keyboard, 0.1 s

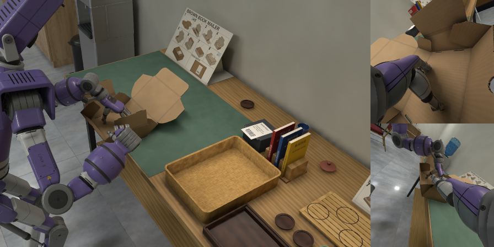R -210 1009 1149, -5 97 23, -23 -23 94, 28, tips 56 104 74, 27 143 97, 5 149 106, -18 145 97. L -271 1076 1402, 2 100 0, -99 3 17, 96, tips 15 9 122, 21 -106 124, 4 -106 125, -13 -107 122. Base. Camera 1894, 2 60 80, 100 -4 0

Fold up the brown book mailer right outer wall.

R> d3 f10 s10 i2 e3 z2 middle 0 2 -2
